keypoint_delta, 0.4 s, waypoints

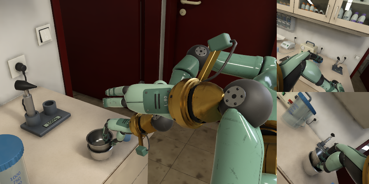R -88 525 615, -35 91 21, -82 -41 39, 0, tips 12 32 104, 17 45 105, 4 44 105. L -1 233 398, -12 46 88, 99 -1 14, 81, tips 13 10 103, 18 -89 104, 3 -89 105. Camera 591, 0 50 87, 100 0 0

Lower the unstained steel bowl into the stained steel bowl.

R505505510500503490490499489t501510496i500493497m499496498 L501500501499500500499499500
